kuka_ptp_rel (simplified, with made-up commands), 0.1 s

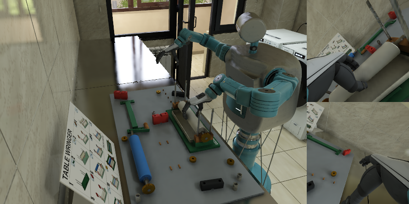R joints 113 96 -79 131 80 -69 54, 446 -372 181, 17 22 -96, 97 -20 12, 96, tips 15 -21 118, 21 115 119, 5 115 120. L joints 113 40 -103 136 44 -87 100, 480 125 83, 21 1 -98, -98 1 -21, 42, tips 15 -18 124, 21 -75 125, 5 -75 125. Torso joints 238. Base. Camera 883 991 713, -21 -84 -50, -97 25 -2

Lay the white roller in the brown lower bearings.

L: SET_thumb({thumb_x 0.0, thumb_y 7.3, thumb_z 1.1})
L: SET_index({index_x -0.1, index_y -4.5, index_z 0.5})
L: SET_middle({middle_x 0.1, middle_y -3.0, middle_z 0.4})
